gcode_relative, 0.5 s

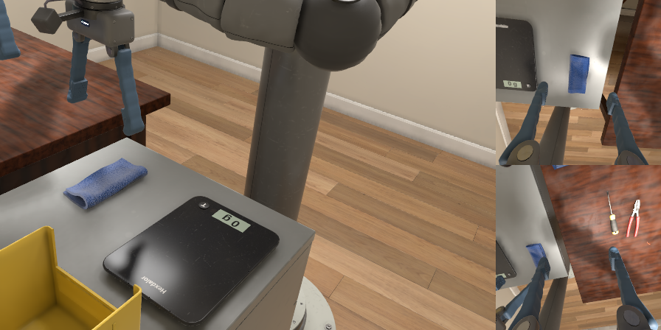R 518 -280 934, 0 0 -100, 0 -100 0, 124. L 447 -79 865, 0 0 -100, -1 -100 0, 124. Camera 857 469 1202, -71 -46 -53, -60 79 12

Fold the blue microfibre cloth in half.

M2
